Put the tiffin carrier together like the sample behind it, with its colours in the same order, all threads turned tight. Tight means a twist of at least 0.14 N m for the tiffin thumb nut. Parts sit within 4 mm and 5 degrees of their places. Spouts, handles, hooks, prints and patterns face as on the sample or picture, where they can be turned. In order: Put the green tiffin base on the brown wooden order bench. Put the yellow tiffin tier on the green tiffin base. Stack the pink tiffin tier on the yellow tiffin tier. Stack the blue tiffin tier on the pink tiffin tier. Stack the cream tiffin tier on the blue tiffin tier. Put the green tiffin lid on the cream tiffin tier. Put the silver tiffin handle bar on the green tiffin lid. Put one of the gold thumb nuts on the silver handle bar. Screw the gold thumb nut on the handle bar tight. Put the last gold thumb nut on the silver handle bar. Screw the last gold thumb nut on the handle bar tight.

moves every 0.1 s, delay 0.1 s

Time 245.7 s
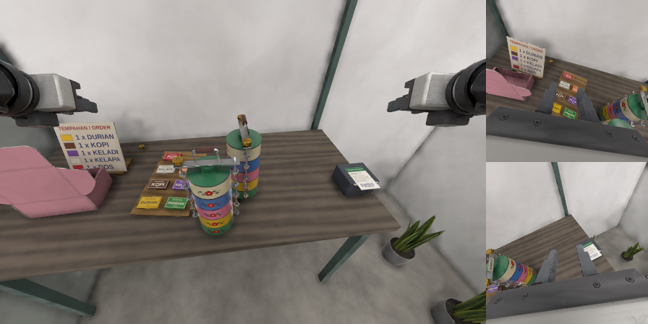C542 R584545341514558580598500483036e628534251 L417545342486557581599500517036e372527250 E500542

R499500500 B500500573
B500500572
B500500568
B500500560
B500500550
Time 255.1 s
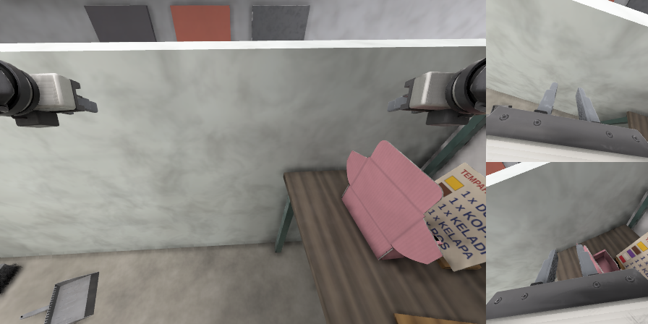C542 R585545341514558580598500482036e628534251 L418545342486557581599500517036e372527250 E500542

hold
hold
hold
hold
hold
R500503500e500503500 L500503500e500503500
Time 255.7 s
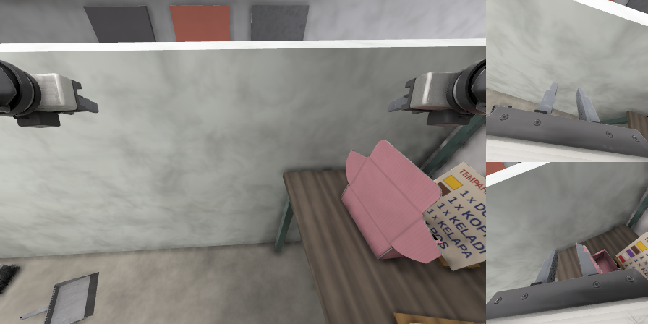C542 R584545341514558580598500483036e628534251 L418546342486558581599500517036e373527250 E500542

R500509500e500509500 L500509500e500509500
R500517500e500516500 L500517500e500517500
R500523500e500521499 L500523500e500521500
R500526500e500522498 L500526500e500522499
R500525500e500521499 L500524500e500522499
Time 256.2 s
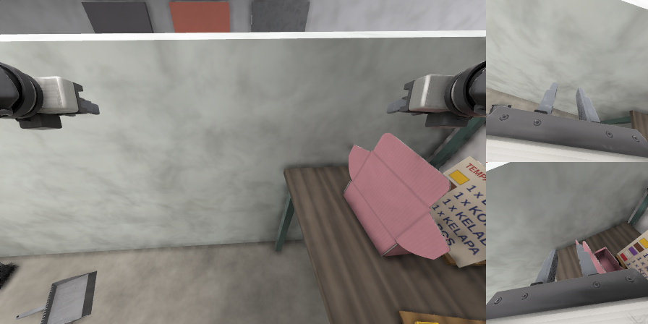C542 R584547341514558580598500483036e628533251 L418547342486558581599500517036e372526250 E500542

R500522500e500522500 L500522500e500522500
R500520500e500522500 L500520500e500521500
R500520500e500521500 L500520500e500521500
R500521500e500522500 L500521500e500522500
R500522500e500523500 L500522500e500522500
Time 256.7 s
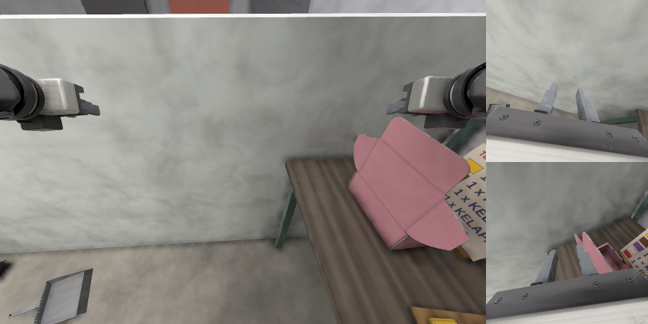C542 R584547341514558581598500483036e628534251 L418547342486557581599500517036e372527250 E500542

R500520500e500522501 L500520500e500521500
R500515500e500520502 L500515500e500520501
R500508500e500512501 L500508500e500513501
R500502500 Le500503500
hold
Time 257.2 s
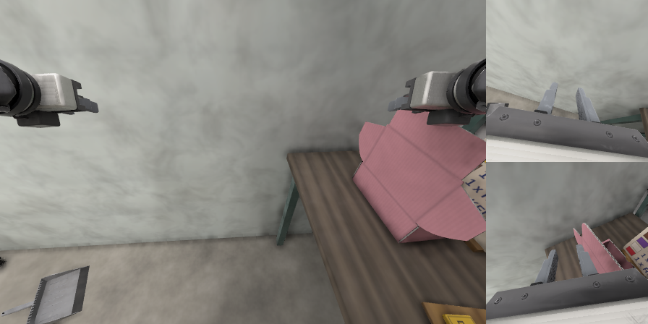C542 R584545341514558580598500483036e628534251 L418545342486557581599500517036e373527250 E500542

hold
hold
hold
Re500505502 Le500500501
Re499509502
Re498511504
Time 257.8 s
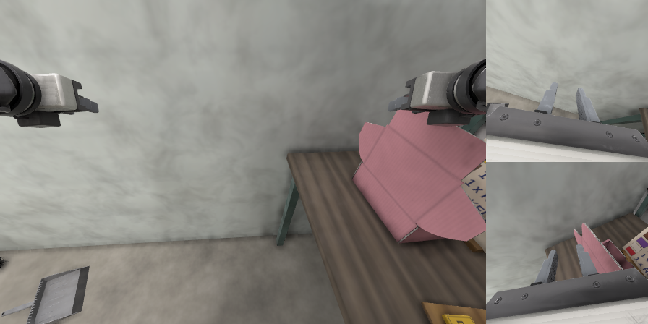C542 R584545341514558580598500483036e628536252 L418546342486557581599500517036e373527250 E500542

Re498512504
Re497515506
Re496517507
Re495518508
Re494519508
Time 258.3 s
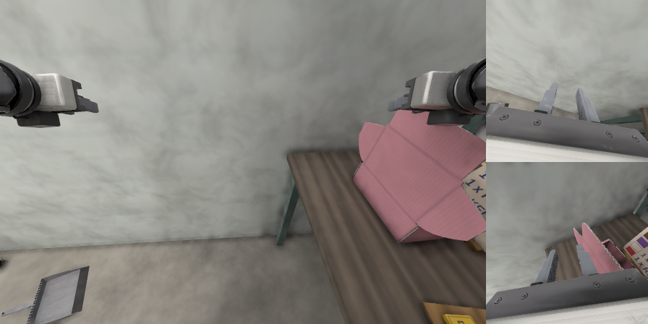C542 R584545341514558580598500483036e626544255 L418545342486557581599500517036e373527250 E500542

Re492522510
Re490525511
Re488527512
hold
Re496507504
